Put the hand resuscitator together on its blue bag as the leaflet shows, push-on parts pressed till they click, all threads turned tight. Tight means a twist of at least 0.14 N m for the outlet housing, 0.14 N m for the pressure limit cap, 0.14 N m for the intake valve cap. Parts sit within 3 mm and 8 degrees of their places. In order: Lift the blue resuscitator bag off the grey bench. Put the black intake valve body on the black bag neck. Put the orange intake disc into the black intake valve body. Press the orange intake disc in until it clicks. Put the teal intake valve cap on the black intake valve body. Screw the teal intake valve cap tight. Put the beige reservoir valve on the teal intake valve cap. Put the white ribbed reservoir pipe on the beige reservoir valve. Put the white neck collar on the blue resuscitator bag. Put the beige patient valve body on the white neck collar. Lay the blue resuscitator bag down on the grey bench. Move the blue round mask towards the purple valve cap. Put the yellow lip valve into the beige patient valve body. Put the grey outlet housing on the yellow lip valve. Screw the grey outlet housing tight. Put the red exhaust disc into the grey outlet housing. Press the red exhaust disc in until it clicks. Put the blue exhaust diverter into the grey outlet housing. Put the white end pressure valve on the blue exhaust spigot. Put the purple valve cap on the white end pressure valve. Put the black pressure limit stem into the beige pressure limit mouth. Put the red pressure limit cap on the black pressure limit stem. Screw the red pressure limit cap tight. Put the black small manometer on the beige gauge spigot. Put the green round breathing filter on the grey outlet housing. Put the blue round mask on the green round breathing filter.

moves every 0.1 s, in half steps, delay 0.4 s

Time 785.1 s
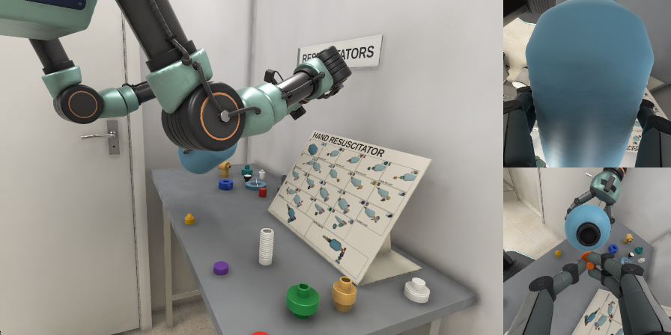C515 R502524451440557556543464583000t500491645i512509647m488508646e481512365 L467546480537582457569507572117t500567646i512433647m488433647e389516452

R497498499
R487496505
R469494513501500502500
R459492517503500503500
R461494516503500503500
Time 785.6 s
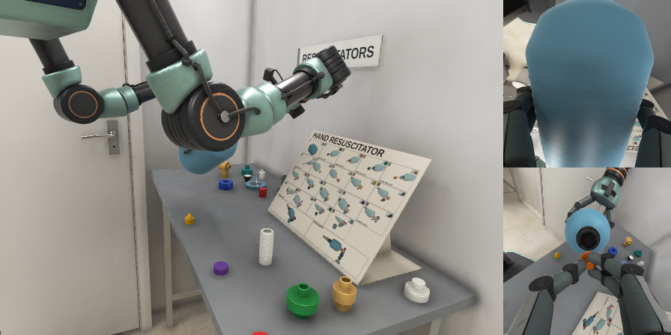C515 R502523451439556556543463583000t500491645i512509647m488508646e481512366 L467545480537582457569507572117t500567646i512433647m488433647e389516452

R474496509
R487498505501500502500
R497498499
hold
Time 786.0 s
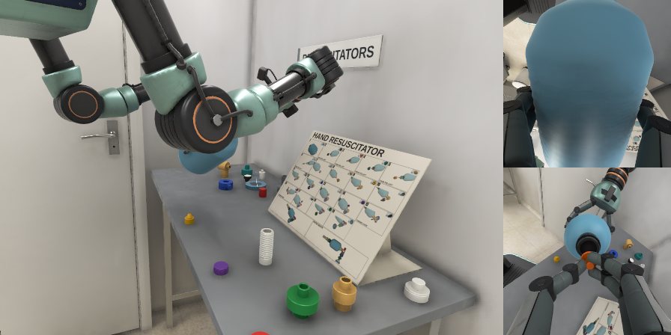C515 R497523453438555557543463582000t500491645i512509647m488508646e477513368 L467546480537582457569507572117t500567646i512433647m488433647e389516452

hold
hold
hold
R494500500
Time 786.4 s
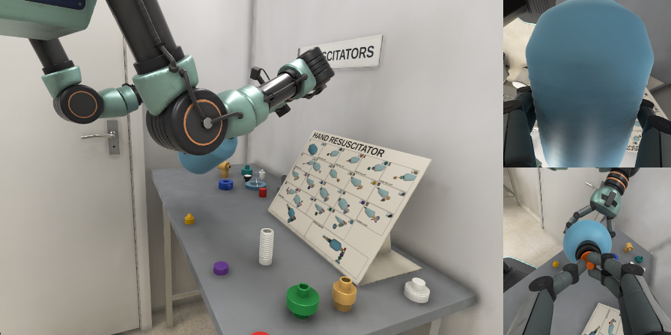C515 R494522455438554557544463582000t500491645i512509647m488508646e475514369 L467545480537582457569507572117t500567646i512433647m488433647e389516452

R492502501502500499500
R492504503
R492504503
R491504505
R491504505
